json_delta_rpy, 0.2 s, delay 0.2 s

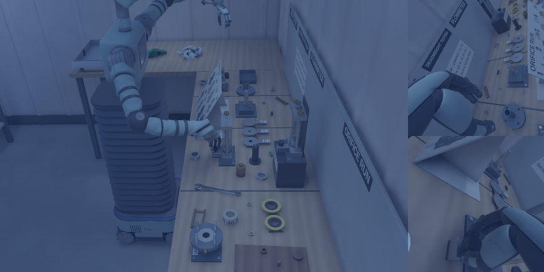R 443 -320 45, 3 -2 -100, 51 86 0, 18, tips 11 21 104, 23 51 105, 6 53 105. L 481 390 420, -1 0 -100, -74 67 0, 39, tips 13 -14 104, 20 -65 105, 5 -65 105. Base. Camera 518 -1824 1148, -7 82 -56, 100 5 -4

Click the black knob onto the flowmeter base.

{"right": {"position": {"x": -0.1, "y": -0.6, "z": 5.9}, "grip": 0.34, "thumb": {"thumb_x": -0.5, "thumb_y": -4.1, "thumb_z": 0.0}, "index": {"index_x": 0.0, "index_y": 5.3, "index_z": 0.1}, "middle": {"middle_x": 0.2, "middle_y": 4.5, "middle_z": 0.2}}, "left": {"position": {"x": -13.1, "y": -3.4, "z": -45.2}, "rotation": {"roll": 0.0, "pitch": 0.0, "yaw": -4.0}, "grip": 0.49}}
